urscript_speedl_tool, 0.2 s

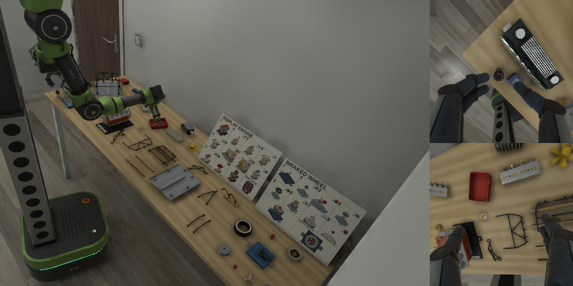R -207 965 1483, 4 96 28, 60 20 -78, 126, tips 0 -75 146, 12 74 147, -12 74 147. L -873 1052 1807, 0 100 10, 100 0 -3, 41, tips 0 30 146, 12 -28 147, -12 -28 147. Base. Camera 1153, 10 60 80, 99 -16 0

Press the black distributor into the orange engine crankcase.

speedl(in_tool([0.000, 0.000, 0.000, 0.00, 0.00, 0.00]), a=5) # right
rq_move(0) # right
set_thumb([0.000, 0.000, 0.000]) # right
set_index([0.000, 0.000, 0.000]) # right
set_middle([0.000, 0.000, 0.000]) # right
speedl(in_tool([0.000, 0.000, 0.000, 0.00, 0.00, 0.00]), a=5) # left
rq_move(172) # left
set_thumb([0.000, 0.000, 0.000]) # left
set_index([0.000, 0.000, 0.000]) # left
set_middle([0.000, 0.000, 0.000]) # left
set_base([0.000, 0.000, 0.00])
